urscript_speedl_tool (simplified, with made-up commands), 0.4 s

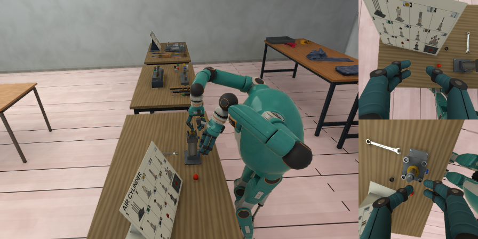R 70 703 1093, -2 100 0, 95 2 30, 20, tips 0 -19 146, 12 19 147, -12 18 147. L 75 603 779, -42 91 -2, -1 2 100, 30, tips 0 24 146, 12 -23 147, -12 -23 147. Base. Camera 940, -2 51 86, 100 3 0

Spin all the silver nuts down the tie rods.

right: speedl(in_tool([0.066, 0.000, -0.102, 0.36, -0.11, 0.25]), a=5)
right: rq_move(214)
right: set_thumb([0.000, 0.000, 0.000])
right: set_index([0.000, 0.000, 0.000])
right: set_middle([0.000, 0.000, 0.000])
left: speedl(in_tool([0.000, 0.000, 0.000, 0.00, 0.00, 0.00]), a=5)
left: rq_move(194)
left: set_thumb([0.000, 0.000, 0.000])
left: set_index([0.000, 0.000, 0.000])
left: set_middle([0.000, 0.000, 0.000])
set_base([0.000, 0.000, 0.000])
